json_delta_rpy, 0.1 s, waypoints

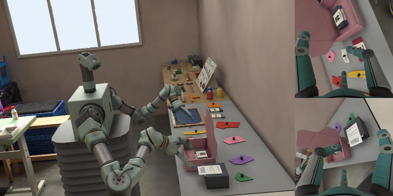R 493 -201 211, 74 35 -57, -52 -25 -82, 117, tips 0 -15 146, 80 46 142, -80 47 142. L 535 258 162, 36 -56 -74, -92 -7 -39, 117, tips 0 15 146, 80 -47 142, -80 -46 142. Base. Camera 362 -1460 934, -3 95 -32, 99 -1 -11

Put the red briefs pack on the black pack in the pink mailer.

{"right": {"position": {"x": -0.1, "y": -0.3, "z": 0.1}, "rotation": {"roll": 0.0, "pitch": 0.3, "yaw": 0.0}, "grip": 0.81, "thumb": {"thumb_x": 0.0, "thumb_y": 0.1, "thumb_z": 0.0}, "index": {"index_x": -0.4, "index_y": -0.6, "index_z": -0.4}, "middle": {"middle_x": 0.6, "middle_y": -0.8, "middle_z": -0.2}}, "left": {"position": {"x": 4.7, "y": 21.4, "z": -12.9}, "rotation": {"roll": -10.1, "pitch": 27.1, "yaw": 18.3}, "grip": 0.82, "thumb": {"thumb_x": 0.0, "thumb_y": -0.1, "thumb_z": 0.0}, "index": {"index_x": -0.1, "index_y": 0.0, "index_z": 0.1}, "middle": {"middle_x": 0.1, "middle_y": 0.0, "middle_z": 0.1}}, "base": {"forward": 0.0, "left": -0.1, "turn_left": 0.0}}
